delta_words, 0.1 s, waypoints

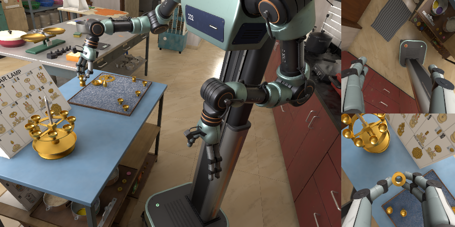R -372 499 1014, -24 94 -25, -70 0 71, 18, tips 0 -19 145, 12 19 147, -12 14 146. L 152 510 529, 0 100 0, -43 0 90, 126, tips 0 75 145, 12 -74 147, -12 -74 147. Base. Camera 1526, 6 55 83, 99 -10 0

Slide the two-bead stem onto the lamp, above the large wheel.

R left 25 up 36 near 87 ccw 12 close 15t500510496i500491497m500493497 L near 1 ccw 1 B500500500
